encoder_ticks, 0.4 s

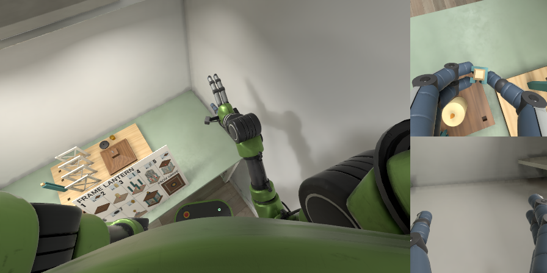R joints -15 -14 140 0 -80 0, 529 -101 445, 96 25 -7, 7 2 100, 126, tips 0 -75 146, 12 74 147, -12 74 147. L joints 85 -5 104 38 -66 82, 170 698 188, -6 54 -84, 100 9 -1, 15, tips 0 16 144, 12 -16 146, -12 -15 147. Torso joints 793. Base. Head -8 64. Camera 93 -8 977, 43 -6 -90, -14 -99 0
1875,1891,3640,2044,1133,2052,126,0,-75,146,12,74,147,-12,74,147,3015,1993,3233,2475,1302,2984,15,0,16,144,12,-16,146,-12,-15,147,793,0,0,2048,1958,2777

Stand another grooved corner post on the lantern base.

1876,1891,3640,2045,1134,2051,126,0,-75,146,12,74,147,-12,74,147,2927,1973,3240,2225,1481,3339,0,0,6,140,12,-6,143,-12,-5,143,793,0,0,2048,1958,2775
